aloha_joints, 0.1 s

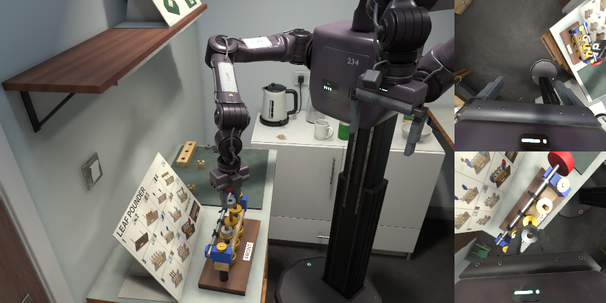R joints 97 17 -114 82 -69 9 72, 525 -73 234, 0 0 -100, -99 13 0, 35. L joints -11 146 29 101 -83 55 126, 431 300 576, 0 0 -100, 0 -100 0, 110. Torso joints 946. Base. Camera 1044 599 930, -52 -68 -52, -78 63 -4
[-0.196, 2.549, 0.508, 1.770, -1.451, 0.955, 2.200, 1.00, 1.695, 0.300, -1.989, 1.428, -1.202, 0.166, 1.265, 0.31, 0.946, 0.000, 0.000, 0.000]

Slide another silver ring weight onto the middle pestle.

[-0.196, 2.549, 0.507, 1.770, -1.451, 0.955, 2.200, 1.00, 1.658, 0.288, -2.002, 1.403, -1.176, 0.143, 1.256, 0.27, 0.946, 0.000, 0.000, 0.000]
